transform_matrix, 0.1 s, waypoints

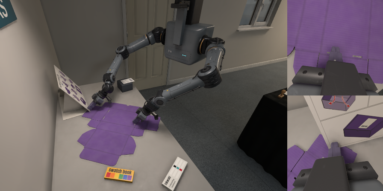R 725 -299 28, 71 -25 -66, -33 -94 0, 0. L 563 43 22, 31 -50 -81, -86 -51 -1, 0. Base. Camera 1079 654 760, -58 -60 -55, -72 69 2
right matrix: 0.627 -0.330 0.706 0.725 -0.220 -0.944 -0.245 -0.299 0.747 -0.002 -0.664 0.028; gripper: 0.000
left matrix: 0.412 -0.858 0.306 0.563 -0.699 -0.513 -0.498 0.043 0.585 -0.009 -0.811 0.022; gripper: 0.000
base: 0.000 0.000 0.000

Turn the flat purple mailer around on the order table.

right matrix: 0.626 -0.352 0.696 0.724 -0.232 -0.936 -0.264 -0.304 0.745 0.004 -0.667 0.026
left matrix: 0.402 -0.870 0.286 0.546 -0.716 -0.494 -0.493 0.041 0.570 -0.007 -0.822 0.015; gripper: 0.005
base: 0.001 0.000 0.000
